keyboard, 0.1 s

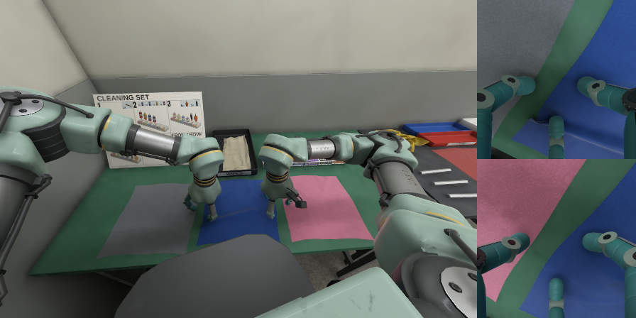R 128 484 292, 14 99 1, -99 14 -7, 64, tips 0 -40 147, 34 20 147, -34 20 147. L -112 485 277, -14 99 -1, 43 7 90, 52, tips 0 34 146, 29 -17 147, -29 -17 147. Base. Head -17 43. Camera 506, 0 68 73, 100 0 0

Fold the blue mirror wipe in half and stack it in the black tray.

R> f1 x1 L> f1
